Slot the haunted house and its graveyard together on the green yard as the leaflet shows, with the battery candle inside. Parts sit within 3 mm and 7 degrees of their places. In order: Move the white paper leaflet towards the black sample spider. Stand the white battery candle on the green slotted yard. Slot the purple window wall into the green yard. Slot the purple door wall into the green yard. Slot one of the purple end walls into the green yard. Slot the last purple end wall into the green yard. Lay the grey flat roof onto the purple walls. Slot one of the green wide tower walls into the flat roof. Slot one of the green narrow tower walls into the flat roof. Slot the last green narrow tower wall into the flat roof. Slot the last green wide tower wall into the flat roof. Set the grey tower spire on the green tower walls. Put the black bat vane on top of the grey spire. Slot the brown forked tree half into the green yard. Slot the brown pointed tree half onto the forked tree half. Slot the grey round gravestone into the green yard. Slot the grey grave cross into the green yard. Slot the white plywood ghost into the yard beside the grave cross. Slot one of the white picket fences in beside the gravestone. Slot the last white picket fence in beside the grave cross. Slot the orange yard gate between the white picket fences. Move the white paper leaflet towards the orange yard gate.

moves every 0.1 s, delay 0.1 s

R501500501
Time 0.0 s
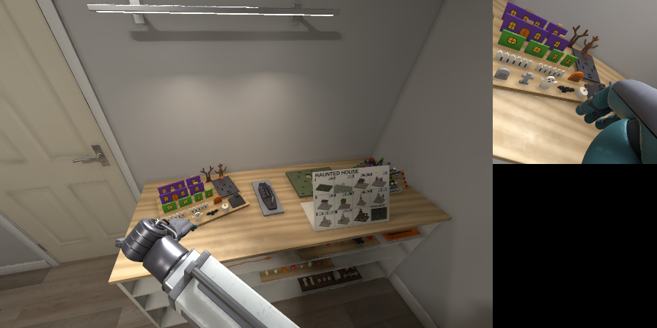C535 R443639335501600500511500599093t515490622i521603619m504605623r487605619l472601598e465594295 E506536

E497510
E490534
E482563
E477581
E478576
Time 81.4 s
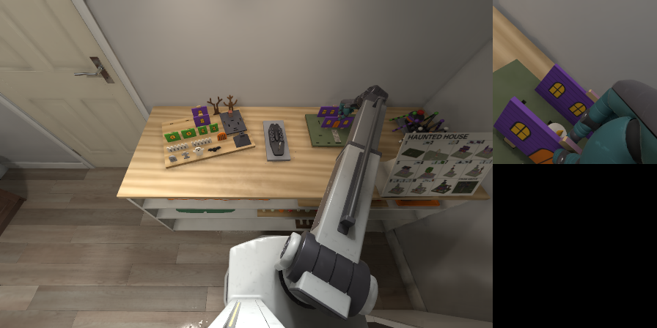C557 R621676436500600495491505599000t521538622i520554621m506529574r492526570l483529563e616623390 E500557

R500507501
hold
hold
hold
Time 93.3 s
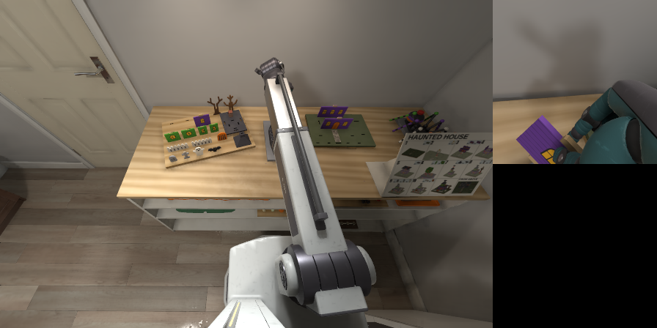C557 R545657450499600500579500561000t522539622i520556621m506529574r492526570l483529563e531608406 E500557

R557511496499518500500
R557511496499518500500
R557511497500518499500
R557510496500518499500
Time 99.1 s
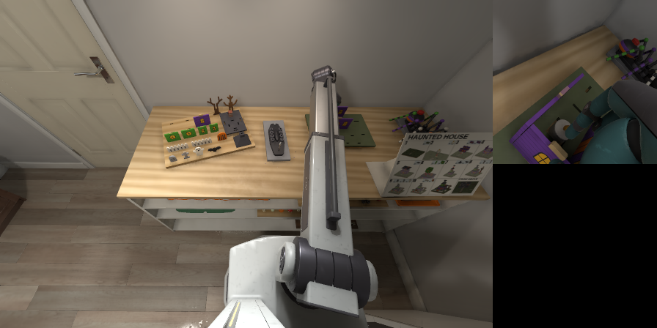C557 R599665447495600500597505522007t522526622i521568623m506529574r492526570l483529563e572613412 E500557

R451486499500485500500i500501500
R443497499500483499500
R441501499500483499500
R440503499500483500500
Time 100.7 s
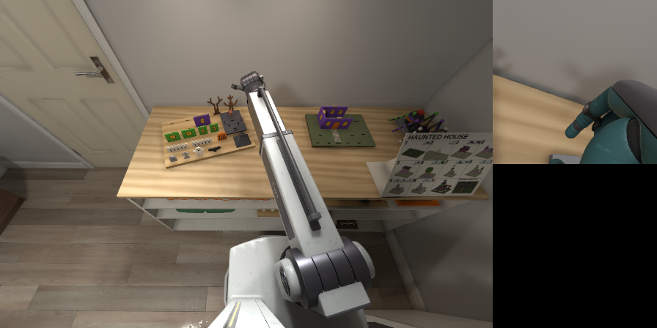C557 R503664444500600498536502593008t522526622i521569623m506529574r492526570l483529563e505613394 E500557

R441503499500482501500
R442502499500483501500
R442502499501483501500
R442502499501482501500
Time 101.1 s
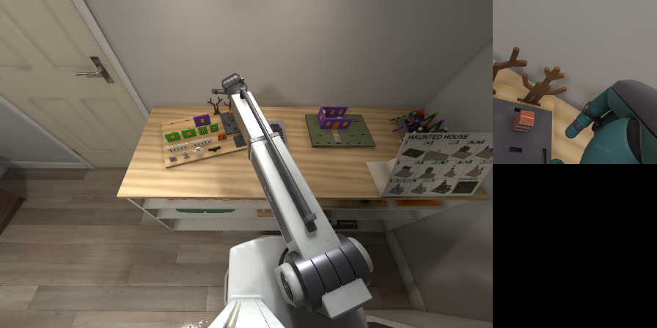C557 R478665443500600498512501599008t522526622i521569623m506529574r492526570l483529563e489614393 E500557

R442502500501482501500
R442502500500483501500
R443501499500483501500
R446501499501483501500
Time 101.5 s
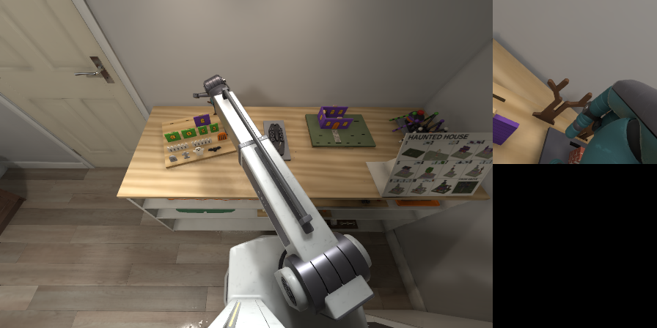C557 R454666442501600499487501599008t522526622i521569623m506529574r492526570l483529563e473615394 E500557

R451502500501485501500
R463506500500489501500
R479510500500494501500
R492511501500497501500
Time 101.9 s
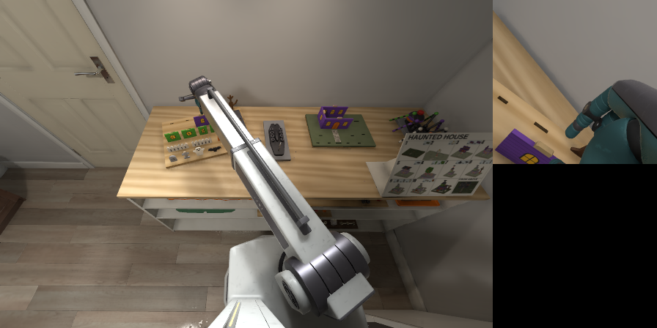C557 R438669441501600500471500596008t522526622i521569623m506529574r492526570l483529563e463617395 E500557

R499509501
R501505501
R501502501500500500500
hold
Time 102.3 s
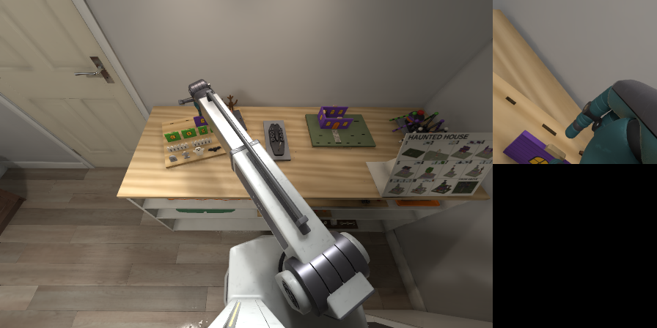C557 R437671442500600500469500595008t522526622i521569623m506529574r492526570l483529563e463619396 E500557

hold
R501499500
hold
R502499500
R502499500
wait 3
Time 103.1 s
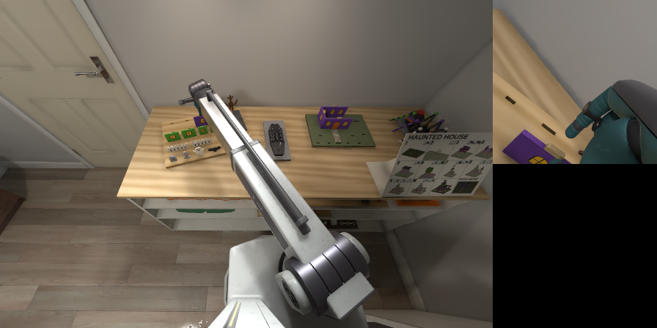C557 R437671441500600500470500595008t522526622i521569623m506529574r492526570l483529563e463619395 E500557

R501509501
R501518502
R501522502
R501519501
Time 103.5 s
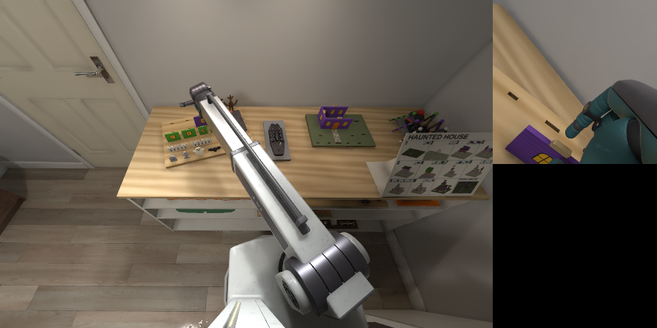C557 R437677442500600500469500595008t522526622i521569623m506529574r492526570l483529563e463624396 E500557

R501511500
hold
R501500500
hold
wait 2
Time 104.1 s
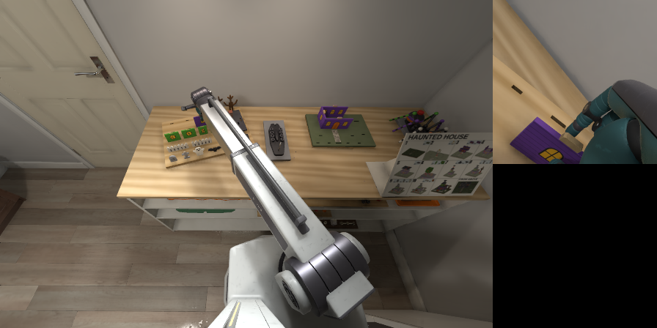C557 R437680442500600500469500595008t522526622i521569623m506529574r492526570l483529563e463627396 E500557

Rt499512500i501495500
hold
Rt500510500i501495500
Ri500494499
Rt500502500i500493498
